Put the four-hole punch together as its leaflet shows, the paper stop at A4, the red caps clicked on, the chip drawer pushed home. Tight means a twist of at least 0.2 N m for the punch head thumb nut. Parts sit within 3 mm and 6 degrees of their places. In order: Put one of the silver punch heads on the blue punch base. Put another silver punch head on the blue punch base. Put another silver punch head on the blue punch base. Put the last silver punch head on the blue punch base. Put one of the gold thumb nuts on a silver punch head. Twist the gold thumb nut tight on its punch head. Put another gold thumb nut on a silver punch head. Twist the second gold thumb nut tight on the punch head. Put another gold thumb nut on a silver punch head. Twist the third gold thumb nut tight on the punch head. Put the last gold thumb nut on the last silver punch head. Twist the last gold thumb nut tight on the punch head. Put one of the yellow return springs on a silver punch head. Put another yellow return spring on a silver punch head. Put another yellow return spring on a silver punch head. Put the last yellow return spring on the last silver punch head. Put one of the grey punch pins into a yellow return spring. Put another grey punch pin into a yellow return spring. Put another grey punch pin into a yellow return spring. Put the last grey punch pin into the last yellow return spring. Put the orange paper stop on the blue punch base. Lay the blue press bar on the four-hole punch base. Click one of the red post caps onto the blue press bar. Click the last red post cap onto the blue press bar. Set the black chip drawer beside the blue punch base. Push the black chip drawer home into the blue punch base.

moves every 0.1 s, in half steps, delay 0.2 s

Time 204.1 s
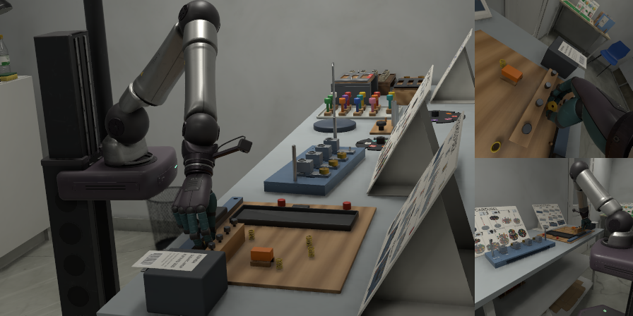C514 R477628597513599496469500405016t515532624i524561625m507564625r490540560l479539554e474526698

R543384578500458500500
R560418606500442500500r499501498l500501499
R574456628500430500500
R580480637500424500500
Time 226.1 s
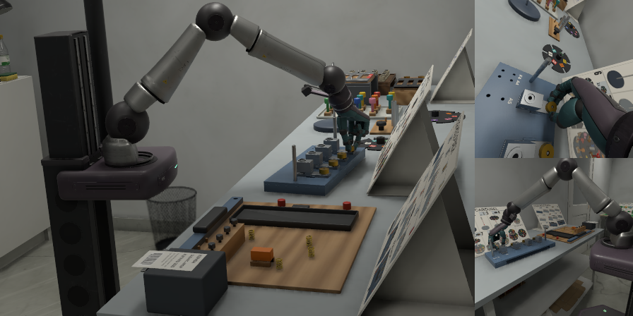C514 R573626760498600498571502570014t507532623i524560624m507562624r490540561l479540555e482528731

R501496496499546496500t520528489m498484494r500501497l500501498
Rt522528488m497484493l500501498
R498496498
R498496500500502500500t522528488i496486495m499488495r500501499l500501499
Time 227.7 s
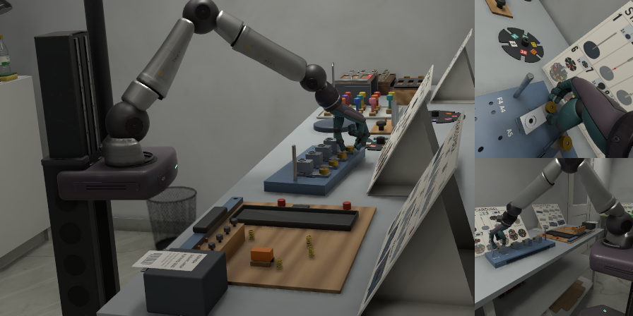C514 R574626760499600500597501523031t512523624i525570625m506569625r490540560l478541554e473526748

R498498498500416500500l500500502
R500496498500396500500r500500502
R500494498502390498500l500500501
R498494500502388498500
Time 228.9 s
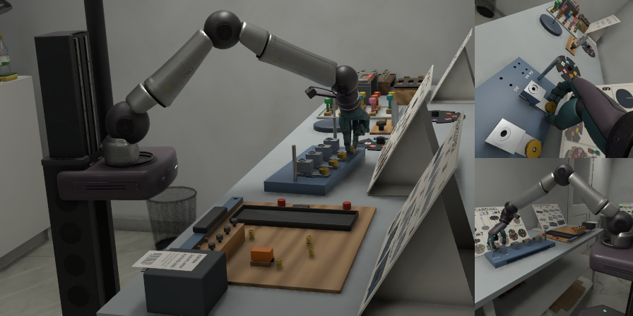C514 R574625760500600498537501593030t515524625i524569625m506569626r490540566l479539560e488535724

Rt500506500i499495500m500494500
Rt500501500i499493500m500494500
Ri500493499m500499499
Rt501508498i500497499m500496498
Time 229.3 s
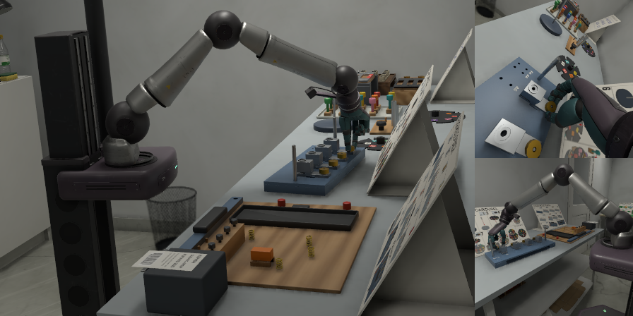C514 R574625760500600499537501593021t515529625i524564626m506564626r490540566l479539560e488535724

Rt502521494i499493497m499492496r500500498l500500498
Rt503525492i498491497m499489496r500500497
R498498500500506500500t502523492i498490497l501500497
R500498500500536500500i498489496r500500497
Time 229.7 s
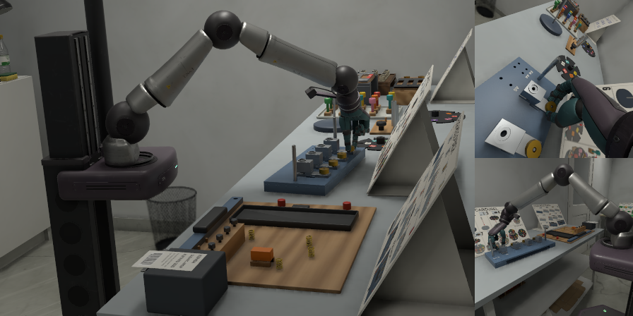C514 R574626760500600498537502593018t515530625i524562626m506563625r490540565l479539559e488535724

R500498500500570500500t502523492m500489496r500500497l501501498
R498498500500596500500t503526490i498488495m500488495l500500498
R500498500500608500500t506529488i497487495m500487494r500500497l500500498
R500498498500612500500t509531487m499486493l500500498
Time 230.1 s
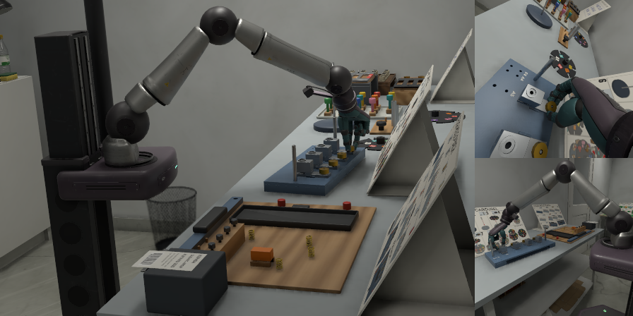C514 R573626760499600498557502582016t512531624i525561625m506562625r491540562l479540556e486532725

R501498496500608498500t513530488m499485493r500500497l500501498e444488635
R500496498500578498500t515530488i497488496l500501498
R499494496498544498500t519529488m499484493r499501498l500501498
Rt522529488
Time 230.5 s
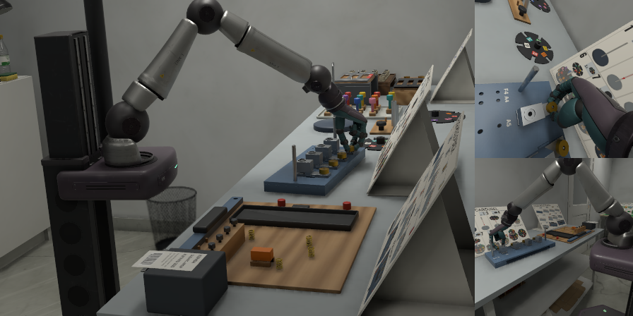C514 R573626760498600500594502535013t503533623i524559624m507563625r491540558l479540553e477526740

Rt524529488m498483492l500501499
Ri497487495m498484493r500502499
R498496500
Rt523529488i496485494m499487494
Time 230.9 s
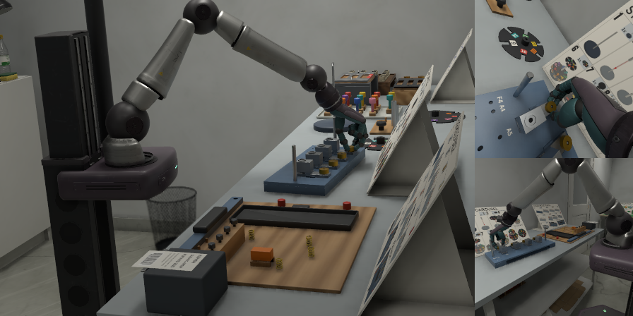C514 R574626760498600500597502524012t505534623i525561625m507561625r490541557l478541551e474526749

Rt514522493i496488496m500491496
Rt506508499i498496499m500497499
Rt500499500i500501500m500501500r500499500
Rt500497500i500503500m500503500
Rt501496500i500505500m500505500
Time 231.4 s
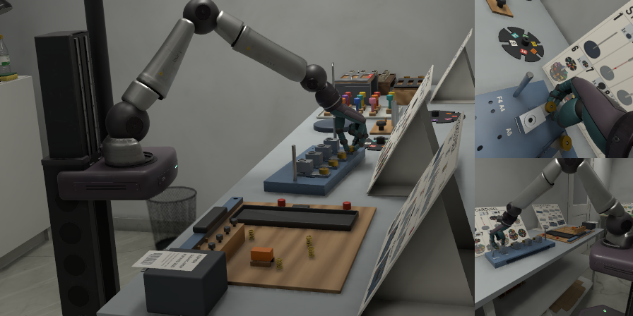C514 R574626760498600500597502524013t505533623i526561625m506561625r490542556l478542551e473526749

Rt507492501i500508500m500509500r500500503l501498502
Rt510492501i499506500m500507500r500499504l501497503
Rt509494501i498503500m500503500r499501505l500498505
Rt505499500r500499506
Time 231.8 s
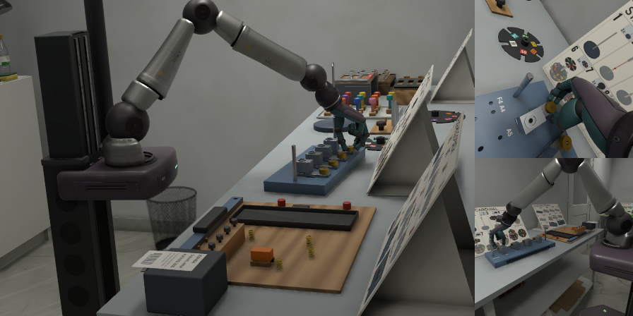C514 R574625760498600500597502523027t508526624i526568625m506568625r490541558l479540552e473526749

Rl500499503
R498498500500494500500r500499503l501500502
R496500499500464500500t500501500r500500502
R498498500500430500500l500500502
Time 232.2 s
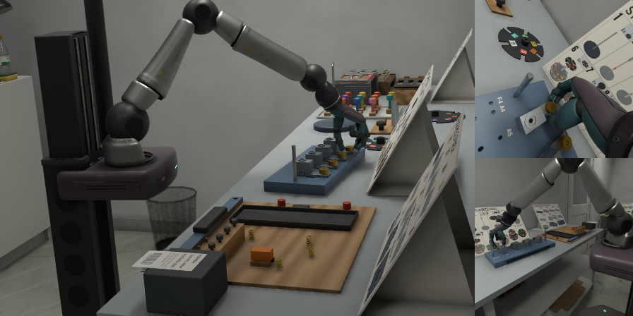C514 R574626760498600499597502523031t515524624i524569625m506569625r490540564l478538557e473527750

R499496496502402500500
R501494496502390498500l500500501
R498494498502388498500
R498494498502394498500e560554435
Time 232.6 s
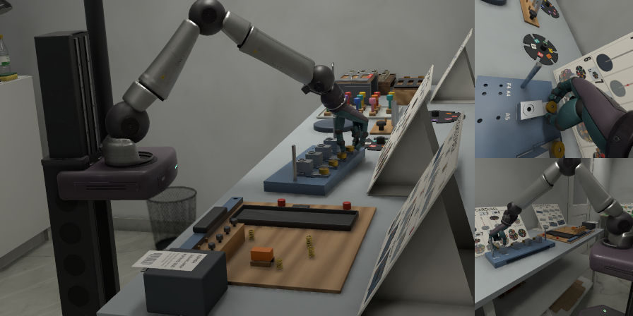C514 R574626760498600498582503558030t515524624i524569625m506569625r490540566l478538559e478526737

R496496497502424498500
R496498497502458500500
R496498499502484500500
hold
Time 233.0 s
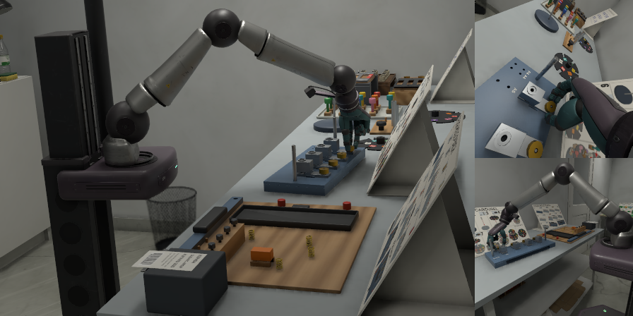C514 R574626760500600498540502592030t515524624i524569625m506569625r490540566l479539559e487533724

hold
hold
Rt500504500i500495500m500496500
hold
Rt500504500i500495500m500496500
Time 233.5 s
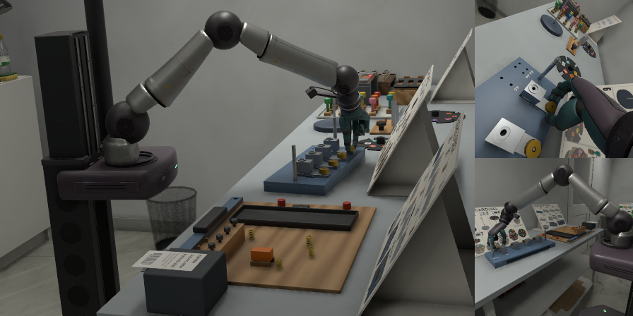C514 R574626760499600498536502593030t515524624i524569625m506569625r490540566l479539559e488535723

Rt500503500i500495500m500496500
Rt500504500i500495500m500496500
Rt500499500i500499500m500496500
Rt500506499i499497499m500498499
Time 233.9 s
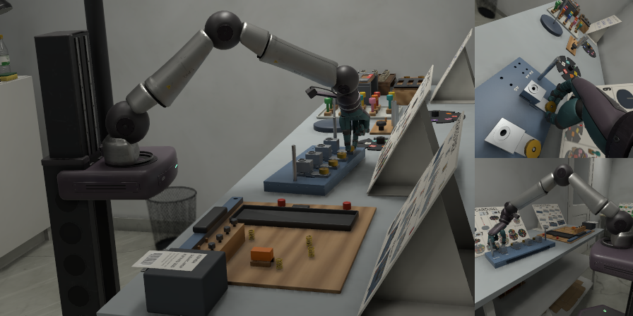C514 R574626760499600498536502593021t515528624i524564626m506565625r490540566l479539559e488535723

Rt502517495i498492497m500494497r500500497l500501498
Rt502522493i498489496m500492496l501500497
Rt502520493r500500497l501501497
Rt502520493i499489496m500491496r500500497l501501498
Rt502521493m500490496r500500497l501501498
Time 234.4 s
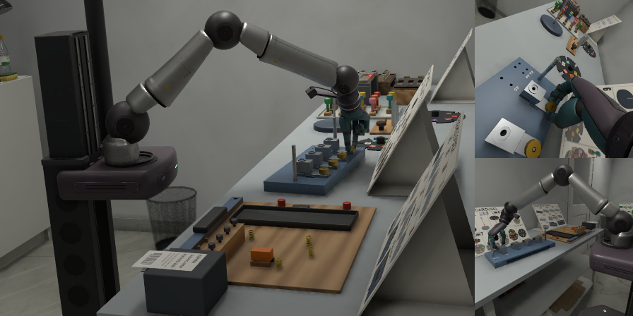C514 R574626760499600498536502593018t515530624i524562625m506563625r490540564l479539557e488535723

R498498500500520500500i498488496r500500497l500500498
R498498500500554500500
R498498500500586500500r500501497l500500498
R498498500500604500500
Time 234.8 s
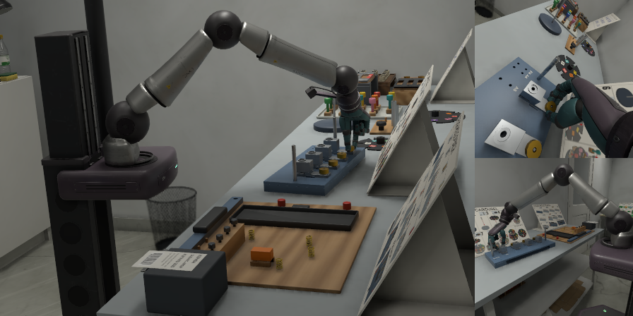C514 R574626760499600499541502591017t515530624i525561625m506562625r490540560l479540554e488535723

R500498498500610500500t506524491m499489495r500501498l500501498
R501500496498612500500t510527490i497488496m499487495r499501498e443478629
R501496496498592498500t514528489i497487495m499486494
R498496498499558496500t516528489r499501499l500501499
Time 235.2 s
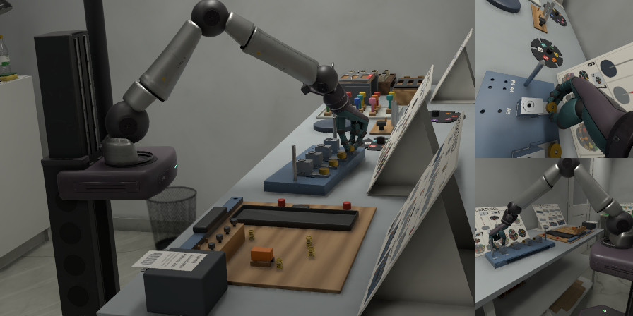C514 R574626760497600499584502554015t507531623i525560625m506562625r490541558l479541552e480527732

Rt519527489r500502499
Rt520527489
hold
Rt521527489i496486495
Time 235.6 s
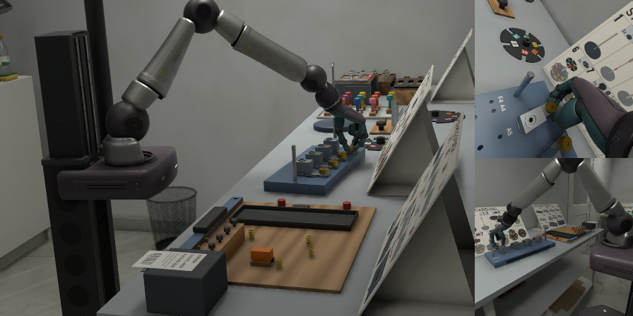C514 R574626760499600500597501525012t505533622i525559625m506561625r490543556l478542551e474526747

hold
Rt523527489i495485494
Rt512514496i497492497m500494497
R498496500t499500500i500499500m500499500
Rt500498500i501502500m500502500
Rt501496500i501504500m500504500
Rt504491501i501510500m500510500r500499502l500499501
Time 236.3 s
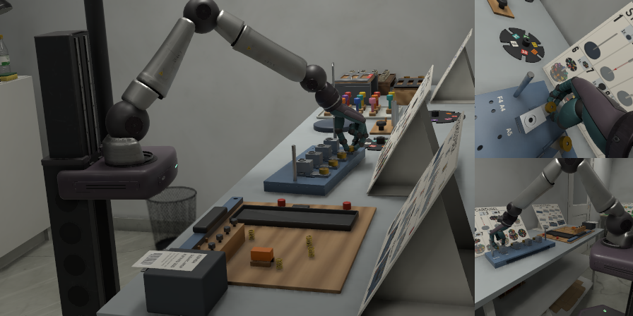C514 R574626760499600500597501525014t504532622i526560625m506562625r490543556l478542551e474526747

Rt509491501i499510500m500510500r500497503l500499503
Rt509494501i498506500m500505500r500499505l500499503
Rt506498501r500499503l501498506
Rr500500502
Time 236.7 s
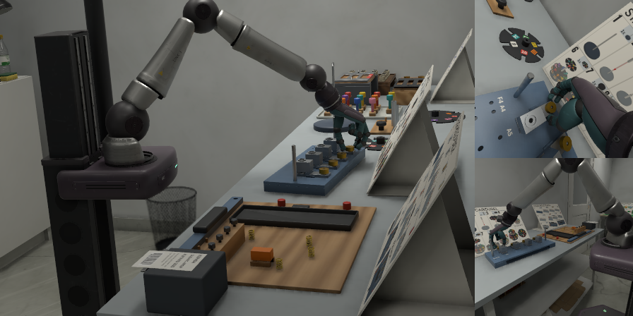C514 R574625760499600500597501524033t510523623i526570625m506572625r490541558l478541553e474526748

Rr500499505l500500503
Rt501501500l500500502
Ri499500500r500500504
R498490498
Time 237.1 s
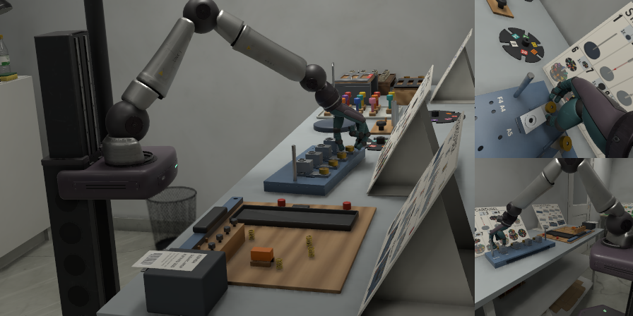C514 R574626760499600500597501524034t514522624i524571625m506571625r490540563l478539558e474526748

R498472498r500500501l501500501
R496456491
R493448482
R492454478
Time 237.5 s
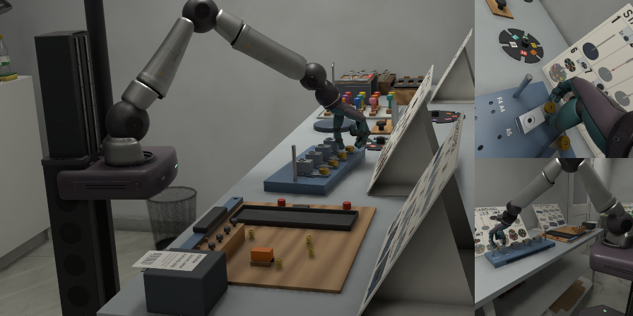C514 R574624760499600500597501524034t515523624i523571625m506571625r490540566l479539559e473525748

R493472482
R496486491
hold
hold
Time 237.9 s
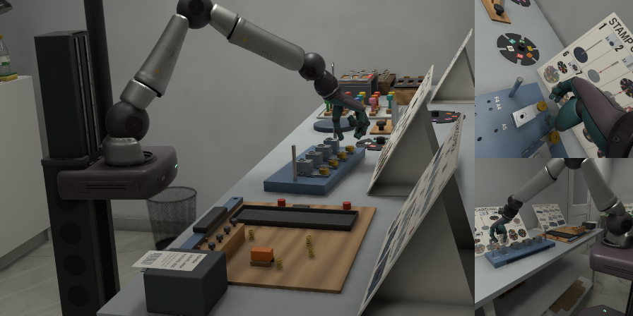C514 R573617757499600500597501524034t515523624i523571625m506571625r490540566l479539560e470522746

hold
Rt500496501i500505501m500496498
Rt500486502i498516502m499484487
Rt500474501i495524501m499476471
Rt501471498i495527498m500478457
Rt501479497i494518497m501489468
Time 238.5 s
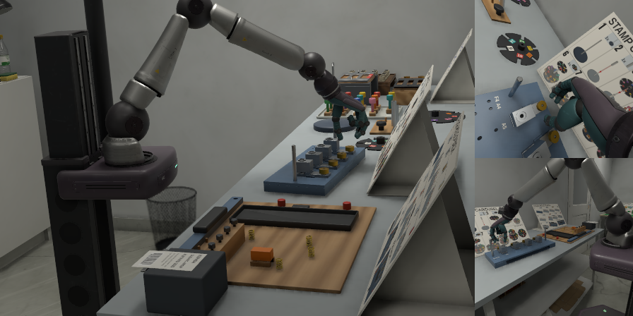C514 R573617757499600500597501524039t515518625i523578627m506565621r490540566l479539560e470522746

Ri496509497
Rt500496499m501499494
Rm500500496
hold
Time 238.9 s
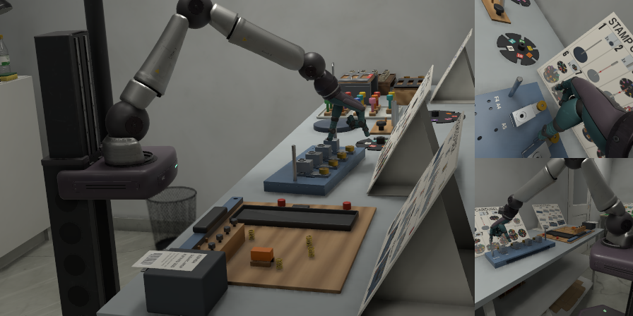C514 R573617757499600500597501524070t515489623i516604624m506543579r490540566l479539560e470522746

hold
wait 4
R493492484500502500500t500511502i500482502
R487486465
R478486428500504500500t500514501i500486501
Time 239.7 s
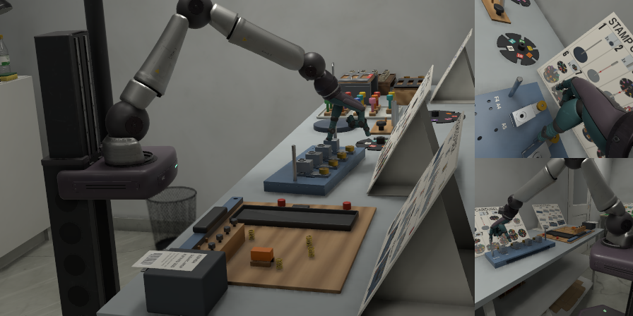C514 R573617757499600500597501524072t515488623i515605624m506543575r490540566l479539560e470522746

R468490397500506498500t500510500i500489500e481476451
R460496367500508498500t500509500i500489500
R455498350500508498500t500509500i500490500
R453498341500508498500t500509500i500488500
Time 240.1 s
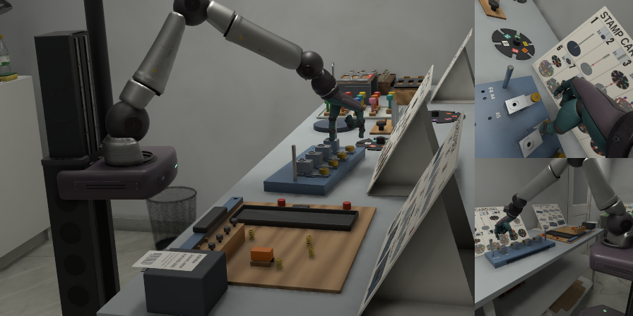C514 R570615748499600500598501522046t515503625i515585626m506543575r490540566l479539560e468519741

R452498339500508498500t500508500i500488500
R452498339500508498500t500509499i500494499
R452498339500510498500t500509499i500496499e482488429
R452498339501510496500t500511500e485492436
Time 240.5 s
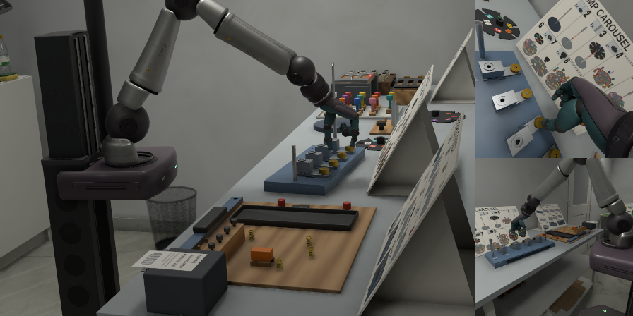C514 R563615723500600500598500517028t515514625i515570626m506543575r490540566l479539560e464515728

R450500338501508496500t500501500i500496500m500500499
R450498337501508496500t500509498i501486497m500500497r500500498l500500498
R450500337500508498500t500503499i500499500m500501500r500500499l500500499
R452500339500510498500t501513498i501493498m500500499r500500498l500500499
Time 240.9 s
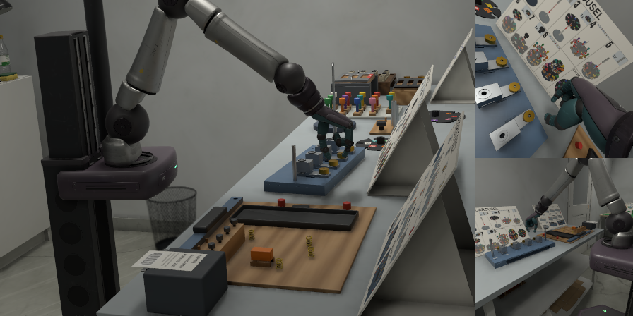C514 R555615696502600500599498512016t515524625i516566625m506543574r490540566l479539560e461513716

R452500339498510498500t500500501i499508502m500500502r500500501l500500501
R452498339498510498500t500501500i499500500m500500501
R452500337498508498500t499495501i499506501e511522437
R452498337500508498500e514528433
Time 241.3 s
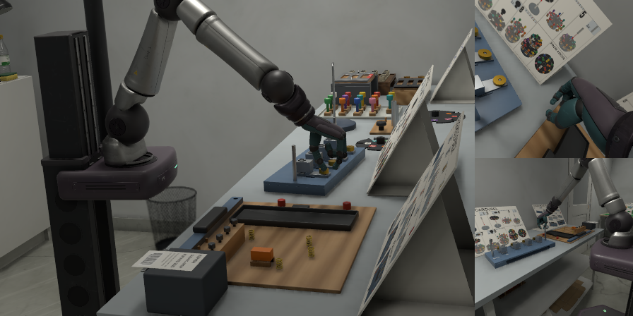C514 R548615669504600500600496507005t516532623i516560624m506543573r490540565l479539559e460514706

R452500339500508498500e515532429
R452500339500508498500e511536425
R451500341501508496500e510542420
R452500339501510496500
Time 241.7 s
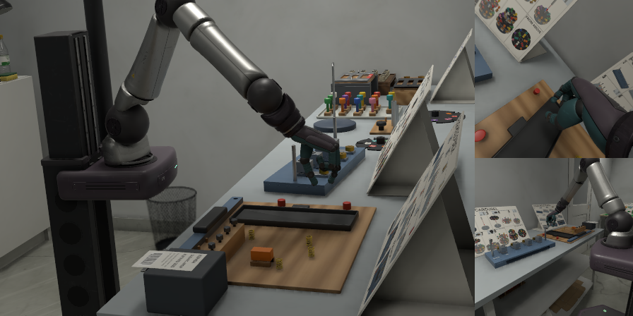C514 R540615642505600500600495502012t515528624i515565625m506544575r490540566l479539559e461518695

R451502343499510496500
R456522364498508498500
R465544393498506498500
R478560436
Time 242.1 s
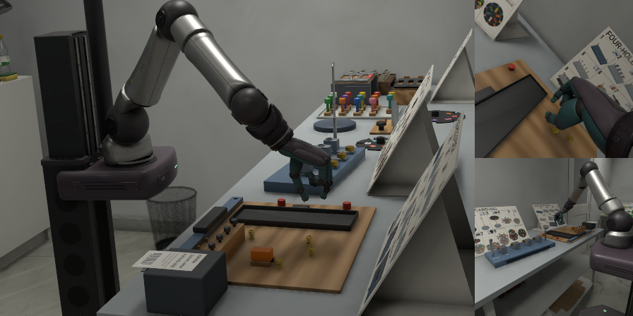C514 R532615615506600500600494497012t515527624i515565625m506544574r490540566l479539559e463526681

R490560469
R497544493
R500528500
hold
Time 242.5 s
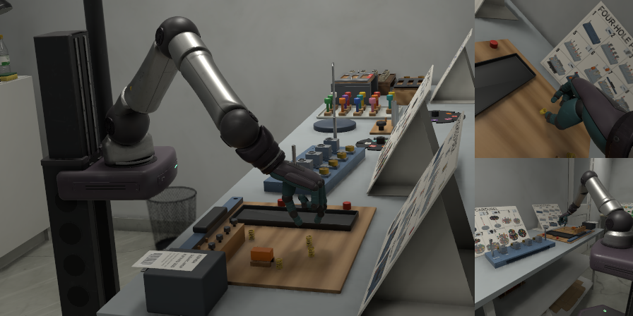C514 R528624601507600500600493495013t515527624i515565625m506544574r490540566l479539559e463534670

R498504502
R498500502
hold
R500500502
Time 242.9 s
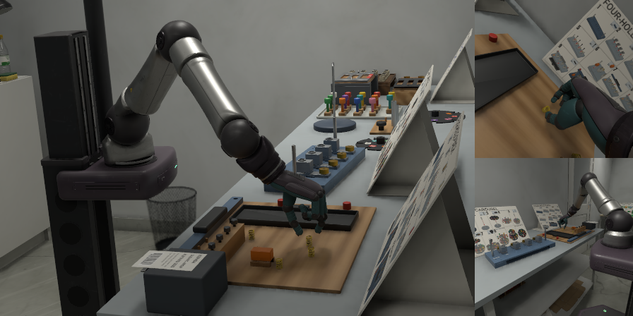C514 R528628601507600500600493495013t515527624i515565625m506544574r490540566l479539559e464536669

hold
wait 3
R499498506
hold
hold
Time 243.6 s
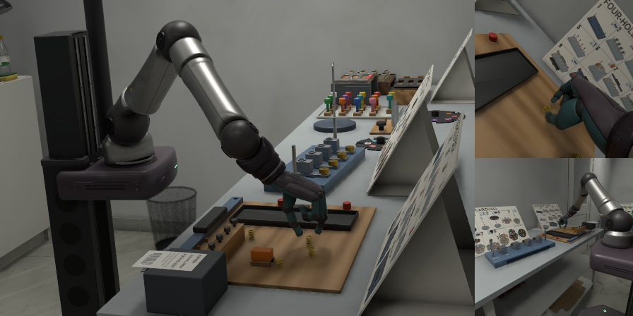C514 R528628601507600500600493495013t515527624i515565625m506544574r490540566l479539559e464536669

hold
hold
R500506502
R498514502
R498520502
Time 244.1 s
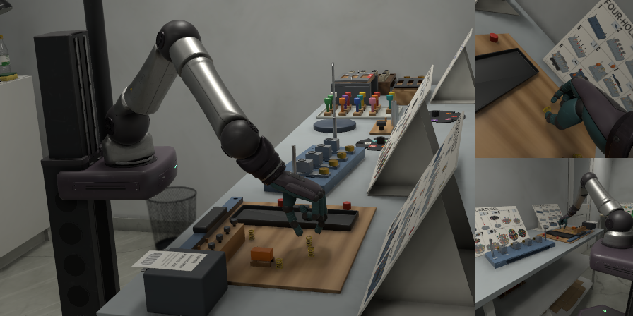C514 R528628601507600500600493495013t515527624i515565625m506544574r490540566l479539559e464535669

R498520502
R498514502
hold
hold
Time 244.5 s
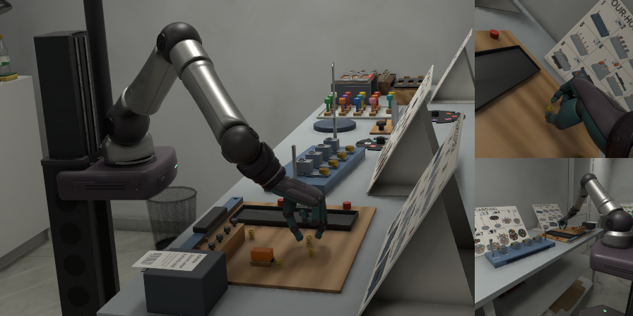C514 R528631601507600500600493495013t515527624i515565625m506544574r490540566l479539559e464537668

hold
Rt500505500i500497500
hold
Ri500497500
Rt500504500i500497500
